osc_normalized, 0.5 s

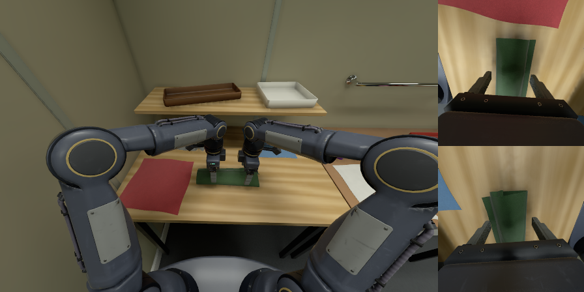R 441 -113 50, 0 6 -100, -100 2 0, 91. L 448 20 53, 0 1 -100, 100 -3 0, 85. Base. Head 0 42. Camera 56 0 549, 74 0 -67, 0 -100 0

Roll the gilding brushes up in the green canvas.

[0.000, 0.031, -0.144, -0.078, 0.000, -0.007, -0.65, -0.012, -0.001, -0.162, -0.007, -0.003, -0.002, -0.55, 0.000, 0.000, 0.000, 0.000, 0.000]
